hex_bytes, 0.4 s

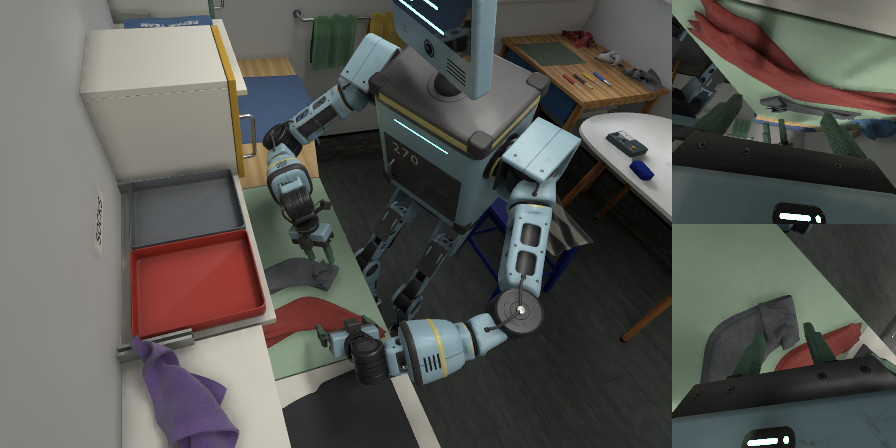R 49 936 686, 36 92 -15, 85 -39 -36, 54. L 107 933 479, -20 67 72, -96 0 -26, 110. Base. Camera 1012, 7 75 66, 100 -10 0

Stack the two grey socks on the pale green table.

7FF8C5839B1280180B78C800800800800800800000800800800
